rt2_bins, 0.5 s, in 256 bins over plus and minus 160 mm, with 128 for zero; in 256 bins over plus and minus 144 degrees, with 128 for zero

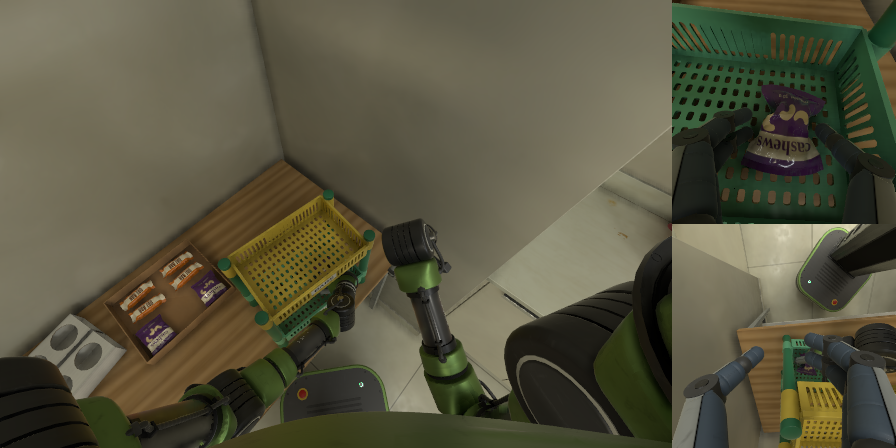R 365 -225 318, -1 0 -100, -64 77 0, 44, tips 0 -31 146, 12 30 146, -12 30 147. L 467 -32 65, 60 36 -72, 52 -85 1, 69, tips 0 44 146, 12 -43 147, -12 -42 147. Base. Camera 99 -11 1021, 50 -7 -86, -14 -99 0

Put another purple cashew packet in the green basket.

0 128 128 128 128 128 128 166 128 128 128 128 128 128 128 128 128 128 133 145 134 118 126 114 128 128 128 128 128 128 128 128 128 128 128 128
